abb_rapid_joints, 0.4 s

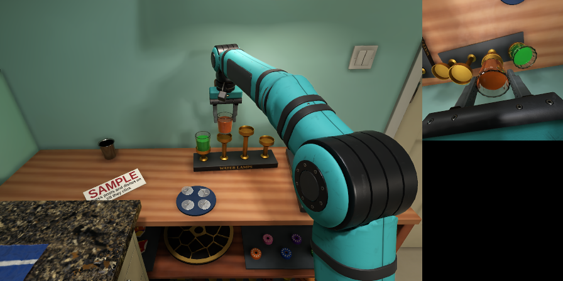R joints -10 18 73 -1 85 12, 842 138 209, 8 0 -100, 2 100 0, 59. Base. Camera 46 242 609, 85 -5 -53, -8 -100 -2
MoveAbsJ [-10.3,17.5,72.6,-1.1,84.9,11.6], vmax, fine, tool0;
g_MoveTo 58.7;
Set_base [0.0,0.0,0.0];

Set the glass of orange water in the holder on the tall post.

MoveAbsJ [-10.2,17.2,74.4,-0.7,82.9,11.6], vmax, fine, tool0;
g_MoveTo 54.1;
